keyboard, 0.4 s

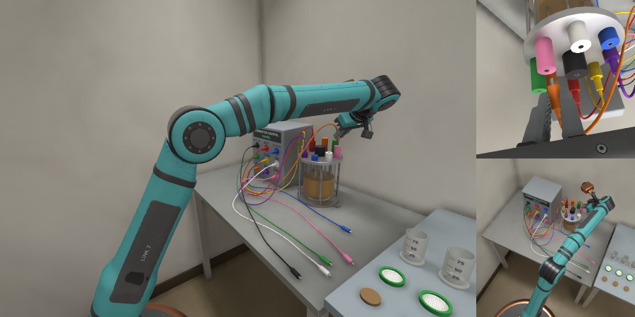R 378 202 827, -16 69 71, -97 4 -25, 12. Base. Camera 1251, -2 31 95, 100 7 0

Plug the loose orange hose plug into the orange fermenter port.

> a9 r18 w75 i9 e2 j4 x12
